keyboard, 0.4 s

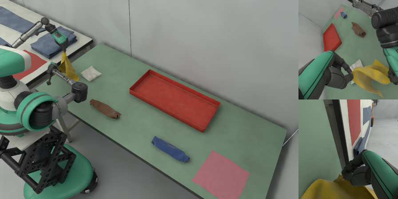R -665 1194 1309, 33 72 61, -90 5 44, 0, tips 14 41 125, 24 45 124, 6 49 126, -10 43 56, -22 42 51. L -594 1023 1351, 8 99 10, -81 0 59, 0, tips 16 -41 122, 17 -55 124, 7 -45 63, -10 -43 56, -22 -42 51. Base. Camera 1274, 2 76 65, 100 -3 0

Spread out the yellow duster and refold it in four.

R> a11 r21 s26 k6 e3 j1
